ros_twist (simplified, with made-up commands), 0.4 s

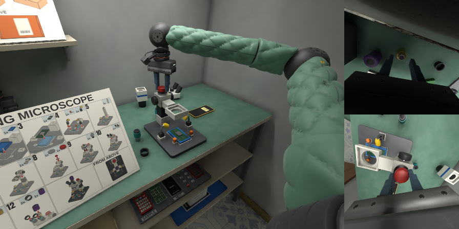R 722 -405 1019, 0 0 -100, 88 47 0, 36. L 980 182 890, 0 0 -100, 9 -100 0, 43. Base. Camera 138 -54 1296, 70 -49 -52, -57 -82 0

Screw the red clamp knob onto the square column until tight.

right_twist: {linear: {x: 0.002, y: 0.000, z: -0.001}, angular: {x: -0.01, y: -0.01, z: -1.96}}
right_gripper: {position: 0.026}
left_twist: {linear: {x: 0.000, y: 0.000, z: 0.000}, angular: {x: 0.00, y: 0.00, z: 0.00}}
left_gripper: {position: 0.043}
cmd_vel: {linear: {x: 0.000, y: 0.000}, angular: {z: 0.000}}
